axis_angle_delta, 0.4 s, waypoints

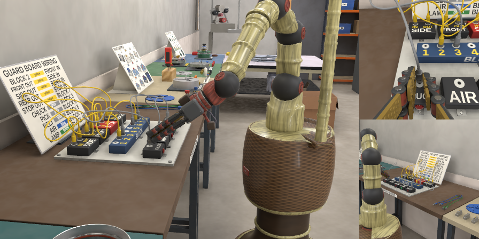R 656 312 941, 76 -24 -60, -31 -95 -1, 13. Base. Camera 851 1497 1322, -22 -94 -27, -97 23 1

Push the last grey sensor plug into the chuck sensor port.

position: -0.1 0.0 -0.8; rotation: 0.20 0.42 0.88 0.1; gripper: 0.0
base: 0.0 0.0 0.0
